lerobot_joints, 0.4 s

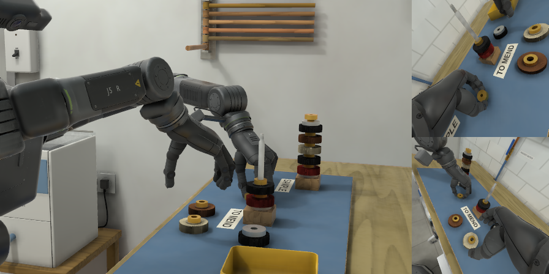R joints 118 30 -90 104 91 -58 50, 489 31 979, -15 23 -96, 83 56 0, 76, tips 15 1 124, 21 92 126, 4 92 125, -12 92 121, -28 94 107. L joints 123 60 -111 102 98 -50 4, 555 245 897, 0 0 -100, -81 59 0, 21, tips 14 -28 124, 23 -65 125, 6 -64 125, -10 -43 56, -22 -42 51. Torso joints 173. Camera 766 -897 1233, -26 95 -18, 96 27 1
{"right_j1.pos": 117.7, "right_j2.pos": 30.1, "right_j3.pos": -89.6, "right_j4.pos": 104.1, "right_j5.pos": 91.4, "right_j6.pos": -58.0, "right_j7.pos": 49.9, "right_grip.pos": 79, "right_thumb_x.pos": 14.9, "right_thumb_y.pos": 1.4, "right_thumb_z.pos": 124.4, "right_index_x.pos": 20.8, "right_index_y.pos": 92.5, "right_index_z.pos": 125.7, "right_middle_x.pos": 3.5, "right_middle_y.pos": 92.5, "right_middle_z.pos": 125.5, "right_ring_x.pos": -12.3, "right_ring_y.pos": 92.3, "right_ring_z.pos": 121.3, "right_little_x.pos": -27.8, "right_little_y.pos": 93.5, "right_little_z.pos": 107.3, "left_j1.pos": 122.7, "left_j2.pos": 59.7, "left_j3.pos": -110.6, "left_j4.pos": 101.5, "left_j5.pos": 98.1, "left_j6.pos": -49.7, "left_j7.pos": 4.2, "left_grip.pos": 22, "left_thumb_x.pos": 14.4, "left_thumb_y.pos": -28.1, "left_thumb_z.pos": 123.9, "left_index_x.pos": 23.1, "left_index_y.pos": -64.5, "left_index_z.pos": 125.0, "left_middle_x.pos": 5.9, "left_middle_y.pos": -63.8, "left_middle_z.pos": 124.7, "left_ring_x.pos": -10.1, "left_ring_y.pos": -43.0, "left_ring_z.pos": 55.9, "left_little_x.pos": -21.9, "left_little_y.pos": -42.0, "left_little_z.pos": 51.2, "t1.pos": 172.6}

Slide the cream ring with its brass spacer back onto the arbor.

{"right_j1.pos": 112.9, "right_j2.pos": 30.9, "right_j3.pos": -91.6, "right_j4.pos": 105.1, "right_j5.pos": 89.0, "right_j6.pos": -53.8, "right_j7.pos": 45.5, "right_grip.pos": 79, "right_thumb_x.pos": 15.1, "right_thumb_y.pos": 0.9, "right_thumb_z.pos": 124.4, "right_index_x.pos": 21.2, "right_index_y.pos": 92.7, "right_index_z.pos": 125.7, "right_middle_x.pos": 3.6, "right_middle_y.pos": 92.6, "right_middle_z.pos": 125.5, "right_ring_x.pos": -12.3, "right_ring_y.pos": 92.2, "right_ring_z.pos": 121.2, "right_little_x.pos": -27.6, "right_little_y.pos": 93.3, "right_little_z.pos": 107.3, "left_j1.pos": 122.7, "left_j2.pos": 59.7, "left_j3.pos": -110.6, "left_j4.pos": 101.7, "left_j5.pos": 98.0, "left_j6.pos": -49.7, "left_j7.pos": 4.3, "left_grip.pos": 6, "left_thumb_x.pos": 16.2, "left_thumb_y.pos": -43.1, "left_thumb_z.pos": 119.9, "left_index_x.pos": 21.6, "left_index_y.pos": -53.6, "left_index_z.pos": 121.9, "left_middle_x.pos": 5.9, "left_middle_y.pos": -59.9, "left_middle_z.pos": 123.1, "left_ring_x.pos": -10.2, "left_ring_y.pos": -43.2, "left_ring_z.pos": 55.7, "left_little_x.pos": -21.3, "left_little_y.pos": -41.3, "left_little_z.pos": 51.4, "t1.pos": 172.3}
